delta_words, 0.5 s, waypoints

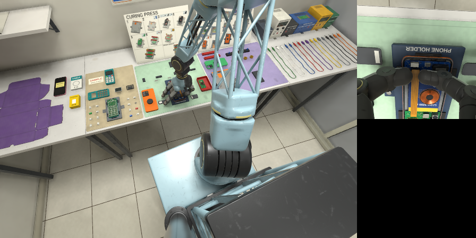R 19 808 584, 0 100 -1, -96 0 -27, 7, tips 0 -18 158, 30 112 168, 0 13 159, -30 111 167. Base. Camera 831, 0 89 46, 100 0 0

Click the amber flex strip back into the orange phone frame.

R up 1 tipaway 0 open 11t500497500i500501500m500508502r500500500 B500500500
